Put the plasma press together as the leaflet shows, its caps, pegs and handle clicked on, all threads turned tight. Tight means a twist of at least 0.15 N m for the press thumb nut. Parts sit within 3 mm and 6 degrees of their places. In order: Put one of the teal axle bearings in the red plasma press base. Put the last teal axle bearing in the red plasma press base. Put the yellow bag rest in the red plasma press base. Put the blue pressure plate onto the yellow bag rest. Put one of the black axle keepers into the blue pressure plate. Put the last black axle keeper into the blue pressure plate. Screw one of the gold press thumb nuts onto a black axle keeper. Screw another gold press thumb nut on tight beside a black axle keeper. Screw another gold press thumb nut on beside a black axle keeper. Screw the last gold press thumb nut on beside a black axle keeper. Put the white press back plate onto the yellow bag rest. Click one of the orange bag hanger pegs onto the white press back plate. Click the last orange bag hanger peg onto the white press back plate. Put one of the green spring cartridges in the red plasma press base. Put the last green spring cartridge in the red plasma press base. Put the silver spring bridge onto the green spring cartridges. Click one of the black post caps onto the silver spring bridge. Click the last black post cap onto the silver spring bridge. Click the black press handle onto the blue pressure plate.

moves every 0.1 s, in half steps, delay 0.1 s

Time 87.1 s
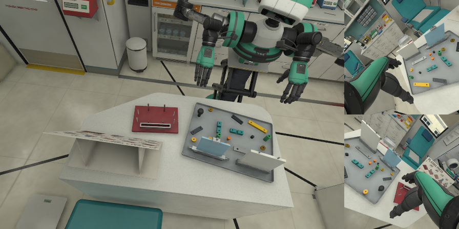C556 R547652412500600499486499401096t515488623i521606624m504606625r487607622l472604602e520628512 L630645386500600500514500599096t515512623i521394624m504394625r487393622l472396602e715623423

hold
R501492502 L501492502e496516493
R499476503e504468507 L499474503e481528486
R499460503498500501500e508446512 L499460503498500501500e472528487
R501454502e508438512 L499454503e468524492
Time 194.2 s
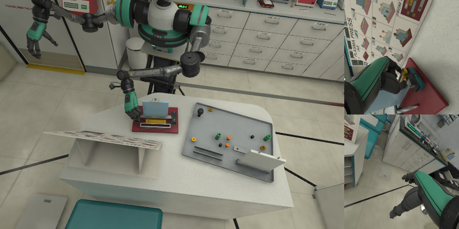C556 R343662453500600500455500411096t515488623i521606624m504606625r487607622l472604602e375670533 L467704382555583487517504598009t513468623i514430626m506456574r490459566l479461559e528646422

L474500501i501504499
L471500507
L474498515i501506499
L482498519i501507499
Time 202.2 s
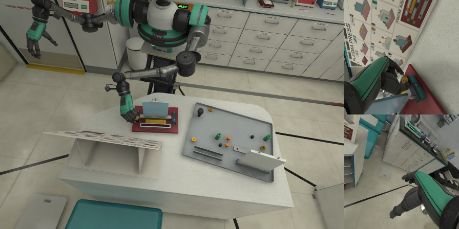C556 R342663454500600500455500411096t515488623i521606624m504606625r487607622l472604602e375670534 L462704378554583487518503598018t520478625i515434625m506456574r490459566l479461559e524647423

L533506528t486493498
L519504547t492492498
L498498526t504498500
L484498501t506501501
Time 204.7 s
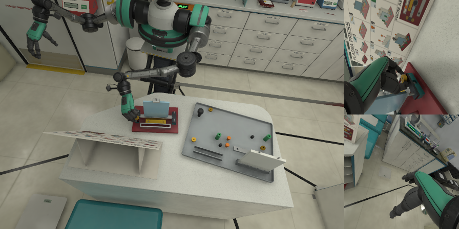C556 R343662453500600500455500411096t515488623i521606624m504606625r487607622l472604602e375670534 L463705380555582487518504598011t515472625i516436625m506456574r490459566l479461559e524647423

L501502502500514500500t501488497i501511497m500500499r500500499l500500499
L502500503500526500500t502477492i503522492m500500497r500500497l500500497
L502500503500534500500t504469487i505529486
L502500503500536500500t503472488i505528487m500500497r500500497l501499497
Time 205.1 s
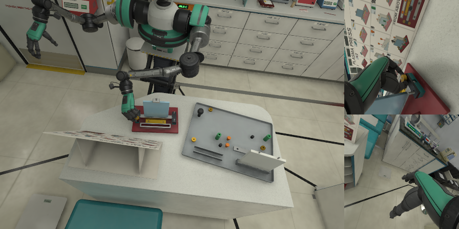C556 R343662453500600500455500411096t515488623i521606624m504606625r487607622l472604602e375670534 L463705380553582480531504595008t515470624i515437625m506456572r490459564l478461557e528647422

L502500503500536500500t502472489i505529487m500500497r500500497
L502502503500536500500m500500497l501499498
L501502502500538500500t499474490i504529487m500500497r500500497l500500498e546486493
L501504502501538502500t499476491i504528488m500500497l500500498
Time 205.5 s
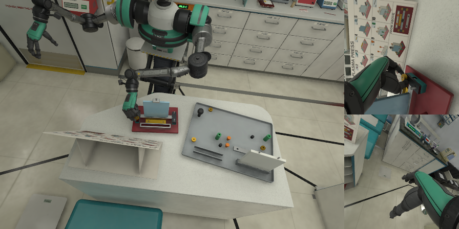C556 R343662453500600500455500411096t515488623i521606624m504606625r487607622l472604602e375670534 L464705380546582466555504583007t518468623i516437626m506456568r490459560l479459555e537645420

L502504503501538502500t498477492i504526489m500500497r500499497l500500498
L504504502500538500500t498478492m500500497l500499498
L503504501500534500500t497480493i505525490m500500497r500499498
L506502498500528500500t497481494i502523491m500499498r500499499l500499499
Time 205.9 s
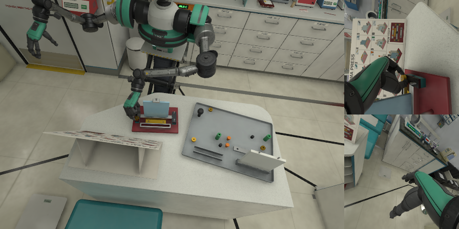C556 R343662453500600500455500411096t515488623i521606624m504606625r487607622l472604602e375670534 L463705381536582456574503567006t518467623i517437625m506456565r490459557l478459552e547643419

L507502496500516500500i500521491
Lt498481493r499499499
L506500491500500500500t500482494i504519492
Lt499484495i503518493
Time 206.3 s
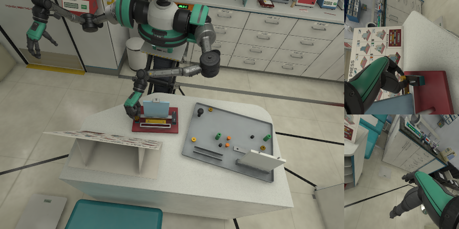C556 R343663454500600500455500411096t515488623i521606624m504606625r487607622l472604602e375670534 L463705382530582452582503557005t516467624i516439625m506455563r490458556l478458551e551643420

Lt499488496i502514495
Lt499496499i500505499
L506500491t499500500i499500500
Lt499501500i499499500
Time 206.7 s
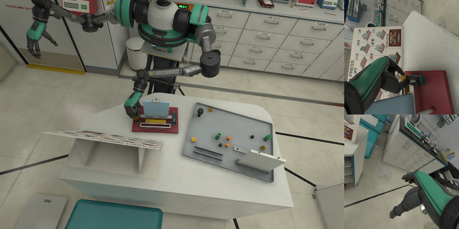C556 R343662453500600500455500411096t515488623i521606624m504606625r487607622l472604602e375670534 L463705381530582452582503557006t517468624i516438625m506455563r489457556l478458551e551642420

Lt499502500i500499500
L504500492498490501500t499502500i500499500e492494498
L503500493500480500500t499505500i500496500m500500502r500501502l500501501
L500500493500464500500t498506500i500495499m500500504l500500503
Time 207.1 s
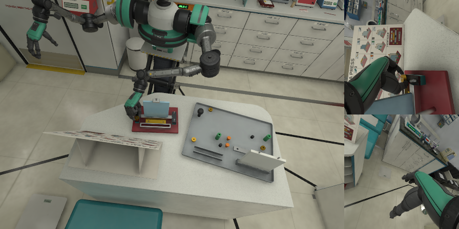C556 R343662453500600500455500411096t515488623i521606624m504606625r487607622l472604602e375670534 L464705381532582453580504560011t517471624i516435626m506455563r489457556l478458551e551642419

L497500495500452500500t498506500i500495499m500500506r501502506l500501504
L495498496499446498500t499502500i500497500m500500506r500501504
L495498496499442498500i499500500m500500506l501503504
L495498496500444500500m500501505r500500502l501502503e427512513
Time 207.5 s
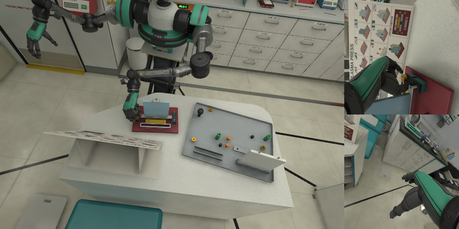C556 R343662453500600500455500411096t515488623i521606624m504606625r487607622l472604602e375670533 L464705380547582468553503585019t515477624i516429625m506455570r490460561l478460555e540645420

L495500496500448500500l501501503
L496500498499460498500r500500502
L499500498499474498500r500500502
Lr500500502l500500501
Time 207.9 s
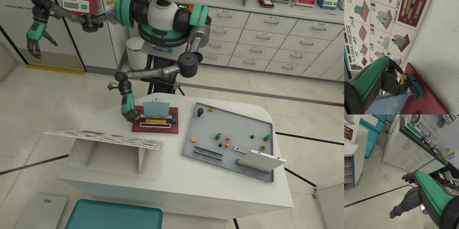C556 R343662453500600500455500411096t515488623i521606624m504606625r487607622l472604602e375670534 L463705380555582485521503598018t515476624i515430625m506457574r490460564l479461559e526647423

L500500500500496500500r500500502
hold
hold
L503498501498502501500
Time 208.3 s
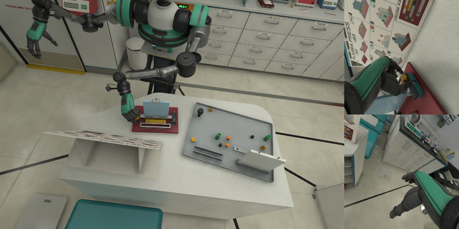C556 R343662453500600500455500411096t515488623i521606624m504606625r487607622l472604602e375670534 L463705380556582488517503598018t515476624i515430625m506457574r490460566l478461560e524648423

L503496501t500499500
L503498501t500493500i500507500
Lt500498500i500502500
Lt501488497i502512497m500500499r500500498l501499498
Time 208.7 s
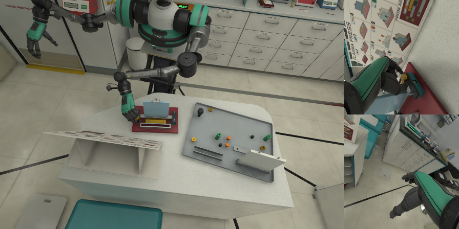C556 R343662453500600500455500411096t515488623i521606624m504606625r487607622l472604602e375670534 L464705380555582487518504598013t515473624i515433625m506457574r490460566l478461560e525648423

L500500500500502500500t500498500i500503500m500500501r500500501l501500500
L501500502500512500500i500501500r500500501
L502500503500526500500t501488497i501512497m500500499r500500499l500500499
L502500503500534500500t503476491i504523491m500500497r500500497l500500497
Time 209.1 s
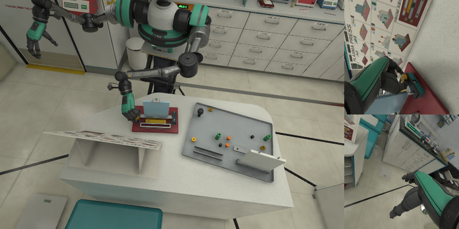C556 R343663453500600500455500411096t515488623i521606624m504606625r487607622l472604602e375670534 L464705380554582483525504597010t515471624i515435625m506457574r490460566l479461559e526648423

L502500503500536500500t503472488i505528488m500500497e543484488
L502500503500536500500t503473489m500500497r500500497l501500497
L502500503500536500500t502472489i505529487m500500497r500500497
L501500502500536500500t501473489m500500497r500500497l501499498
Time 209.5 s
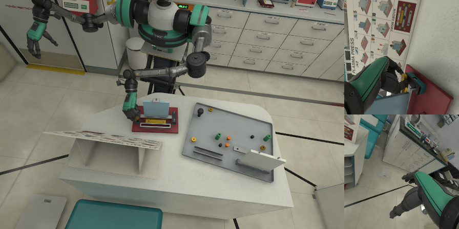C556 R343662453500600500455500411096t515488623i521606624m504606625r487607622l472604602e375670534 L464705380548582469550504587006t518468623i516436625m507457570r490460562l479461556e535645420

L501502502501538502500m500500497r500500497l500500498
L502502503501538502500
L502502503500536500500t498474489i506530486m500500497r500499497l500500498
L501504502500534500500t496475490i506531486m500500497l500499498e539488501
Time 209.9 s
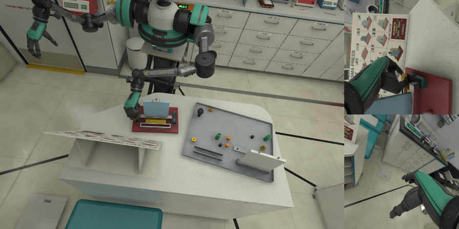C556 R343662453500600500455500411096t515488623i521606624m504606625r487607622l472604602e375670534 L464704380539582458569504572006t520466623i515435625m507456567r490460559l479461553e545643419

L499502503500530500500
L499502503500518500500t495476490m500499498r499499499l500499499
hold
hold
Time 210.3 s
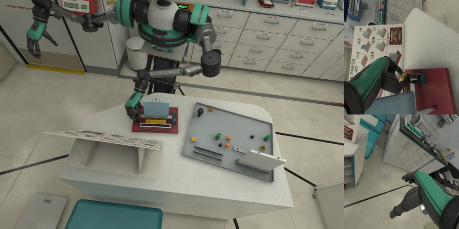C556 R343662453500600500455500411096t515488623i521606624m504606625r487607622l472604602e375670534 L464704380530582451582504558006t520466622i515435625m507456564r490459557l478459551e552641420

L498500501t496482494i504524491r500499499l500499500
L498498501t498494498i501509498r501500500l500499500
L498496501t500501500i500499500r500501500l500501500
Lt500501500i500499500r500501500l500501500
Lt499502500i500499499
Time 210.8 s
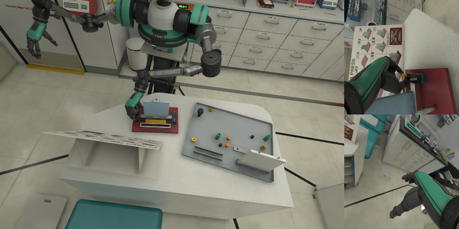C556 R343662453500600500455500411096t515488623i521606624m504606625r487607622l472604602e375670534 L464704380530582451582504557008t521467623i515433626m507455563r490459557l478459551e552641420

L500496500t499502500i500499500
L502486499i500498500
L501472497t500503500i500497500
L498452497501500502500t497505501m500501505r500501502l500500503
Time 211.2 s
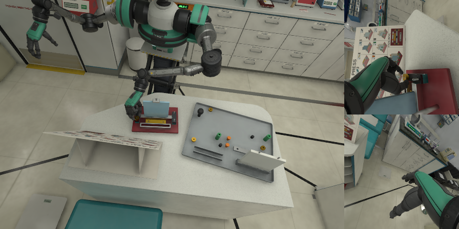C556 R343662453500600500455500411096t515488623i521606624m504606625r487607622l472604602e375670534 L464702380530582451582504557012t520470623i515431626m507455563r490459557l478460551e552641420

L494432492t496506501m500502507r500500505l501501503
L482412476502496506500t496505501m500501507r500500505l501501506e490460499
L469400461505490511500m499500506r500500503e476454499
L464398447506486513500m499499504r500500502l500500504
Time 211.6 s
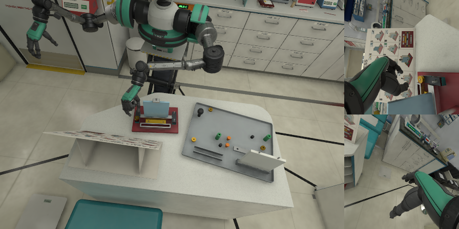C556 R343662453500600500455500411096t515488623i521606624m504606625r487607622l472604602e375670534 L461686377528584453581506559018t516476624i515429625m507457570r490460562l479461556e552635419

L465402437506482516500t499501500m500500502r500500502
L478412435506476520500m500499501r500500502
L501424437504468521500r500500502l501500501
L538448446501462519500r500500502
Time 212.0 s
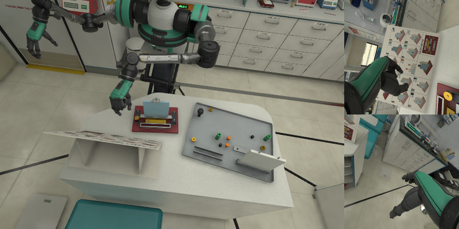C556 R343663453500600500455500411096t515488623i521606624m504606625r487607622l472604602e375670534 L455668365524589460571511569019t515477624i515428625m506457573r490460564l478461559e545628420

L572470459498458516500m500500501r500500502e533486502
L600490474499460513500
L615502486498468508500
L622508496499482503500
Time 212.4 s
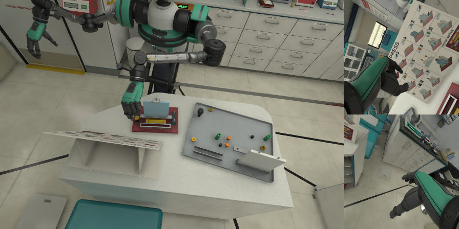C556 R343663453500600500455500411096t515488623i521606624m504606625r487607622l472604602e375670534 L469661356524592468546518587020t515477624i515428625m506457574r490460566l479461560e551626420

L625508503e610506525
L625504508501508497500e617502538
L622498510500518493500
L622494510502524489500
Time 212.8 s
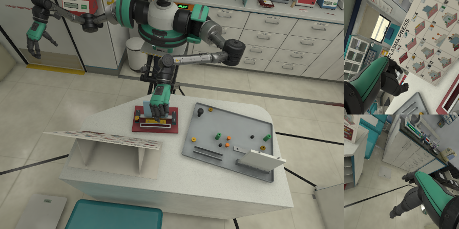C556 R343663453500600500455500411096t515488623i521606624m504606625r487607622l472604602e375670534 L496662356524592469541520589020t515477624i515428625m506457574r490460566l479461560e574628425

L621492508502522484500
L615496503501510480500
L604508498501498476500
L584538492501486476500e523506521
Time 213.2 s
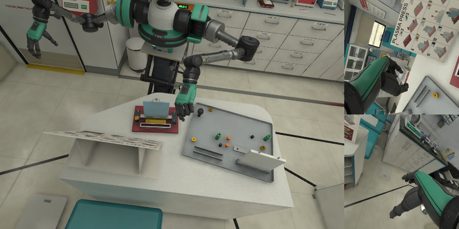C556 R343662453500600500455500411096t515488623i521606624m504606625r487607622l472604602e375670534 L523660358530589465554514583020t515477624i515428625m506457574r490460566l479461560e594630438

L561570491501480480500e505512504
L541596489502482484500e497522495
L526614492502486489500e491526489
L515620497500490493500e487528487
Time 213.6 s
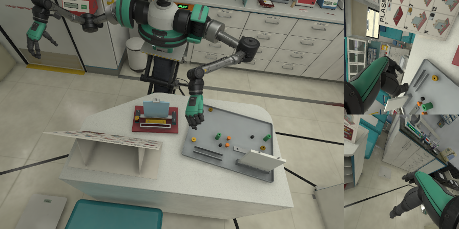C556 R343662453500600500455500411096t515488623i521606624m504606625r487607622l472604602e375670534 L539677356548583471545505589020t515477624i515428625m506457574r490460566l479461560e597633440

L509618499499494496500
L504602499
L500582500
L500558500
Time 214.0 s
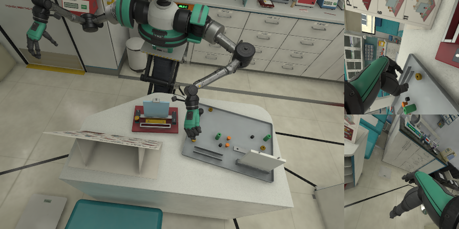C556 R343662453500600500455500411096t515488623i521606624m504606625r487607622l472604602e375670534 L541701356551582473541504591020t515477624i515428625m506457574r490460566l479461560e595640438

L500536500
L498516501
L500504500500498500500
hold
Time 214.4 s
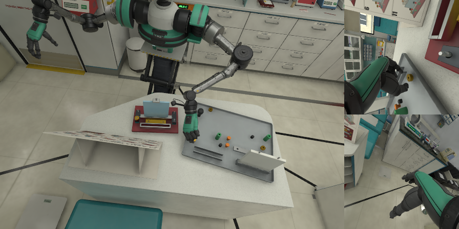C556 R343662453500600500455500411096t515488623i521606624m504606625r487607622l472604602e375670534 L541708356551582473541504591020t515477624i515428625m506457574r490460566l479461560e593643437

L500498500
L501500502
L499506503
L499514503
L498520501
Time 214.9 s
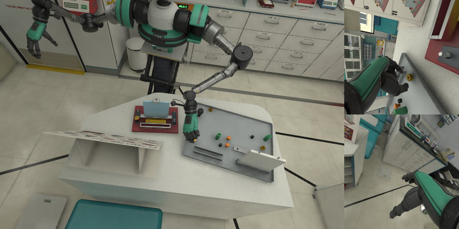C556 R343662453500600500455500411096t515488623i521606624m504606625r487607622l472604602e375670534 L541709356552582474541504591020t515477624i515428625m506457574r490460566l479461560e593643437

L500524500t500499500i500503500
L500518500t500496500i500505500e494500494
L500510500i500505500
Li500505500
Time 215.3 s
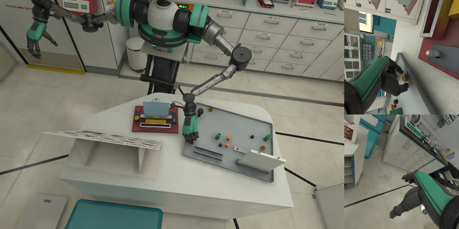C556 R343662453500600500455500411096t515488623i521606624m504606625r487607622l472604602e375670534 L541713356552582474540503591018t515477624i515430625m506457574r490460566l479461560e592644436

Lt499497500i500505500
Lt500497500i501505500
Lt500497500i501506500
Lt500499500i500503499
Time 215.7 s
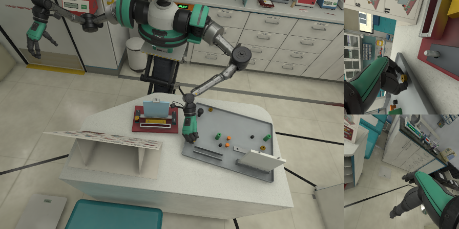C556 R343662453500600500455500411096t515488623i521606624m504606625r487607622l472604602e375670534 L540714356552582474541504591012t515473624i515435626m506457574r490460566l479461560e592644436

Lt501495499i501507498m500500499r500500499l500500499
L501498502t501490497i501510496m500500497r500500497l500500497
L501486502t501489497i501511497
L500468500t501488497i502511497m500500497r500500497l501500497
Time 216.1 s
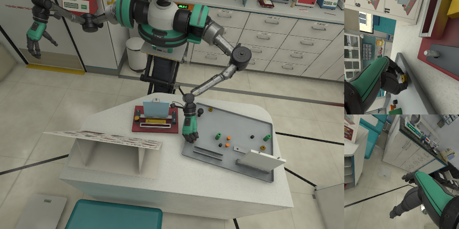C556 R343662453500600500455500411096t515488623i521606624m504606625r487607622l472604602e375670534 L540714356552582474541504591010t515472624i516438625m506456574r490460565l479461559e592644436

L497442499m500500497r500500497l501499498
L498416501m500500497r500500497l501499498
L495394503500502500500m500500497r500500497l500500498
L492380506500504500500e510460508
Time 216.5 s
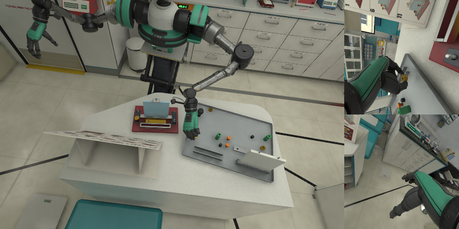C556 R343662453500600500455500411096t515488623i521606624m504606625r487607622l472604602e375670534 L540702356551582474541504591009t515471624i516438626m506456569r490460561l479460555e594641437

L486374507502508499500t501489497m500500497r500499497l500500498
L478376510503510501500
L467382515503516501500m500500497l500499498
L452392522504522499500m500500497r499499499
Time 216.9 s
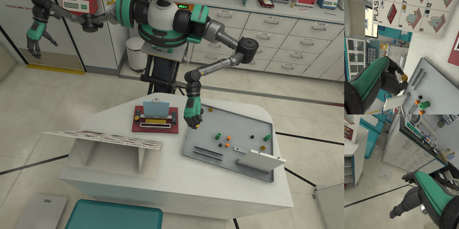C556 R343662453500600500455500411096t515488623i521606624m504606625r487607622l472604602e375670534 L537675357550582471546504589009t515471624i516438626m506456566r491459558l479460553e596633439

L428412533506528498500e481466486
L408436542506530498500m500499499r499499499l500499499e470468477
L398456549504524499500e457474471
L393472552504518499500e443472466
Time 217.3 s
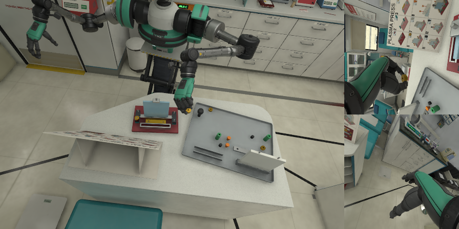C556 R343662453500600500455500411096t515488623i521606624m504606625r487607622l472604602e375670534 L522656364544583465563500578009t515471624i516438626m507456563r490458557l478459551e592626436

L390482554504512499500
L391488556500508500500
L391502556498506501500
L392516555497506502500e422490470
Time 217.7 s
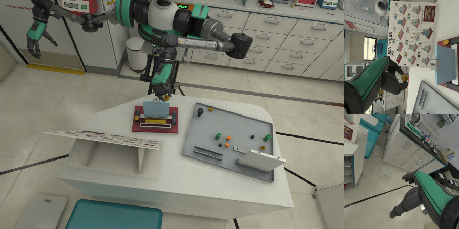C556 R343662453500600500455500411096t515488623i521606624m504606625r487607622l472604602e375670534 L497651376540583462570499571010t515471624i516438626m507455563r490458556l478458551e578621428

L399536553494506502500e416494475
L406556551494502502500e418506475
L422580542495500503500e425524481
L440598533e440534485
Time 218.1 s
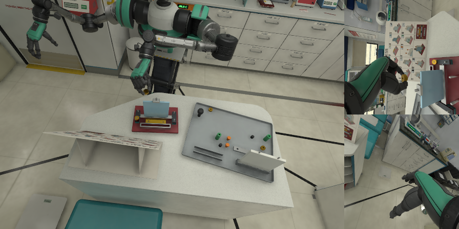C556 R343662453500600500455500411096t515488623i521606624m504606625r487607622l472604602e375670534 L475659387538582458572502569010t515471624i516438626m507455563r490458556l478458551e559620422

L460612522498500501500
L476614514
L488606508498500501500
L495590503e486540497
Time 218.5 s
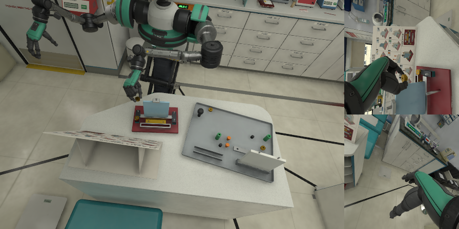C556 R343662453500600500455500411096t515488623i521606624m504606625r487607622l472604602e375670534 L465682393538582457572503569010t516471624i516438626m507455563r490458556l478458551e548630419

L498564501e490526499
L500538500
L500516500
hold
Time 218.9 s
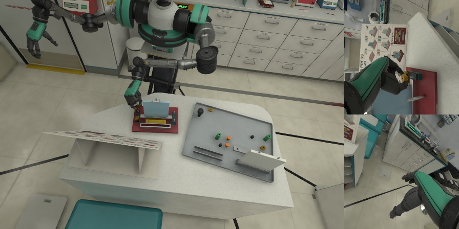C556 R343662453500600500455500411096t515488623i521606624m504606625r487607622l472604602e375670534 L464697393538582456572504569010t516471624i516438626m507455563r490458556l478458551e546637419

hold
hold
L500502500501500502500
L499504498
L501506497503500501500
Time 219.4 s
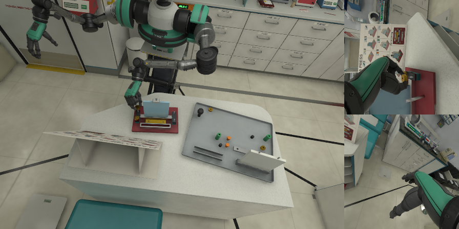C556 R343662453500600500455500411096t515488623i521606624m504606625r487607622l472604602e375670534 L464698393537582456572504569010t516471624i516438626m507455563r490458556l478458551e546637419

L499506498504500502500
L499504498
L500504500
L500504500
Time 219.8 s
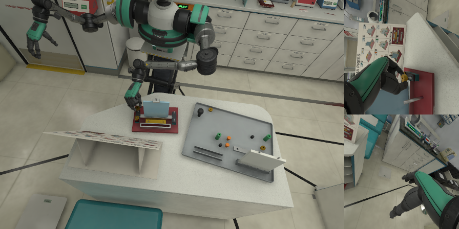C556 R343662453500600500455500411096t515488623i521606624m504606625r487607622l472604602e375670534 L463700393536583458572504569010t516471624i516438626m507455563r490458556l478458551e546638419

L497506499
L499506498
L503504498
L504502499
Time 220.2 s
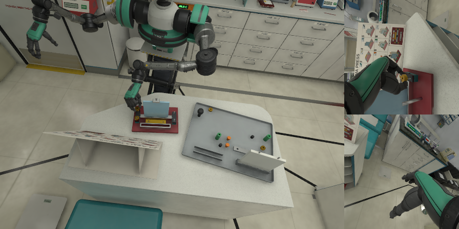C556 R343662453500600500455500411096t515488623i521606624m504606625r487607622l472604602e375670534 L463701392536583458572504569010t515471624i516438626m507455563r490458556l478458551e546639419

L504504502
L502504503t502490498r500499499
L499502506
L498502504
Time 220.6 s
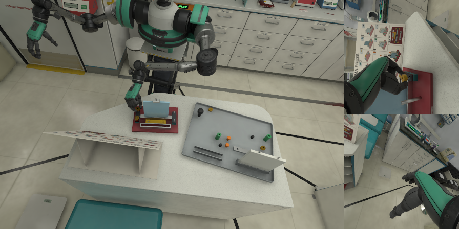C556 R343662453500600500455500411096t515488623i521606624m504606625r487607622l472604602e375670534 L464701392536583458572504569009t516471624i516438626m507455563r490458556l478458551e546639419

L500502500
hold
L500500500
hold
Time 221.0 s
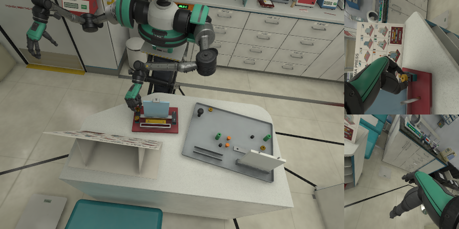C556 R343662453500600500455500411096t515488623i521606624m504606625r487607622l472604602e375670534 L464702393536583458572504569010t517471624i516437626m507455563r490457556l478458551e546639419

hold
L500506500t500492498i500509497
L502510499t500497499i500503499
L511508491t500501500i500499500
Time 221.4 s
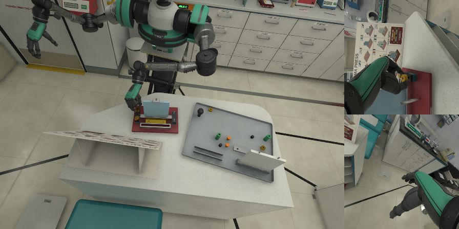C556 R343662453500600500455500411096t515488623i521606624m504606625r487607622l472604602e375670534 L463703393536583458572504569010t516471624i516438626m507455563r490457556l478458551e546640419

L521502484t500502500i501499500
L529500497t500502500i500498500
L528498517i500497500m500500502r500501502l500501501e524490501
L510498515t499500500m500500504
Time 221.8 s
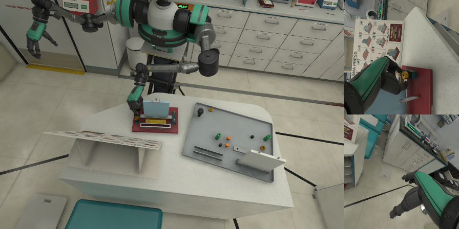C556 R343663453500600500455500411096t515488623i521606624m504606625r487607622l472604602e375670534 L467704391536583458572504569012t516473624i516436626m507455563r490457556l478458551e550640419

L490500507m500501505l500501501
L478500507i500504499m500501504r500500502l500500501
L477500513m500500502l501500502
L482500519i501504499m500500501r500500502
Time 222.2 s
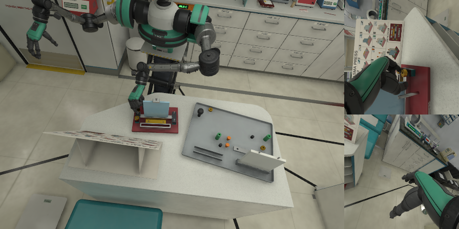C556 R343662453500600500455500411096t515488623i521606624m504606625r487607622l472604602e375670534 L468704393536583458572504569015t516473624i515431626m507456568r490458558l478459552e549640419

L487498523i501506499r500500502
L492498527i501508498l500500502
L494500521i501509498r500501501
L476500489i501510498l500501501
